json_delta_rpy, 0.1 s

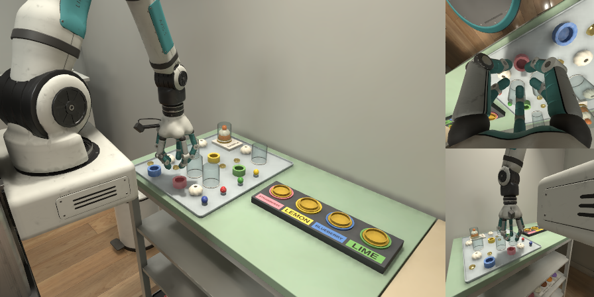R 393 163 97, 0 -1 -100, 97 25 0, 44, tips 0 -34 146, 27 -9 145, 16 23 145, -16 23 145, -27 -8 145. Base. Camera -27 -618 581, 54 71 -45, 80 -60 0

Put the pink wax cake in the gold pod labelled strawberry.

{"arm": {"position": {"x": -0.2, "y": 0.1, "z": -1.1}, "grip": 0.23, "thumb": {"thumb_x": 0.0, "thumb_y": -9.2, "thumb_z": 4.9}, "index": {"index_x": 17.4, "index_y": -5.1, "index_z": 6.8}, "middle": {"middle_x": 10.0, "middle_y": 13.7, "middle_z": 6.8}, "ring": {"ring_x": -9.9, "ring_y": 13.8, "ring_z": 6.8}, "little": {"little_x": -17.4, "little_y": -6.1, "little_z": 6.8}}}
